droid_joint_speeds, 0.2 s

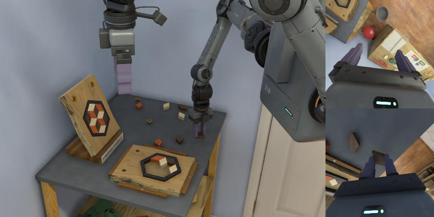R joints 25 98 -88 118 -28 -18 -7, 155 -496 909, 0 0 -100, -96 -27 0, 30. L joints 146 -5 -139 65 -78 72 140, 530 72 1472, 0 0 -100, 0 100 0, 94. Torso joints 745. Base. Camera 586 843 1839, -17 -85 -50, -98 18 2

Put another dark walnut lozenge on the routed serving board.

[0.32, -0.20, 0.50, 0.28, -0.94, -0.19, 0.81, 0.80, 0.00, 0.00, 0.00, 0.00, 0.00, 0.00, 0.00, 0.00, -0.001, 0.000, 0.000, 0.00]
